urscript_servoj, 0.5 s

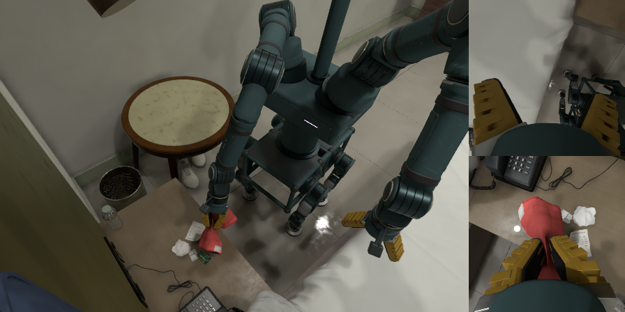R joints -34 90 -31 89 -31 -20 40, 591 35 555, 44 21 -87, 44 -90 0, 5. L joints 19 29 -19 115 -17 27 -20, 420 430 781, 0 0 -100, 0 -100 0, 87. Torso joints 8. Camera 877 382 1455, -47 -43 -77, -69 72 2
servoj([-0.5962, 1.5774, -0.5469, 1.5516, -0.5473, -0.3542, 0.7025]) # right
rq_move(241) # right
servoj([0.3304, 0.5020, -0.3258, 2.0113, -0.2958, 0.4670, -0.3498]) # left
rq_move(1) # left
set_torso([0.008])

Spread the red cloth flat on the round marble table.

servoj([-0.5803, 1.4827, -0.5972, 1.7475, -0.5597, -0.4830, 0.6385]) # right
rq_move(240) # right
servoj([0.3293, 0.5018, -0.3263, 2.0119, -0.2964, 0.4662, -0.3489]) # left
